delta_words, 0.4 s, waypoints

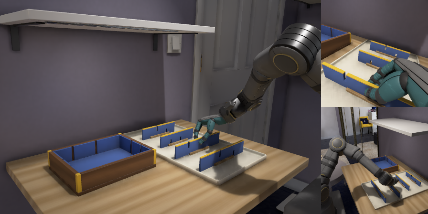R 139 318 849, -41 83 -37, -67 0 74, 2, tips 13 31 104, 18 45 105, 4 45 105. Base. Camera 360, 1 23 97, 100 -3 0

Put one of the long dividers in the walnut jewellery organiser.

R up 43 close 2t500508497i500496499m499496498
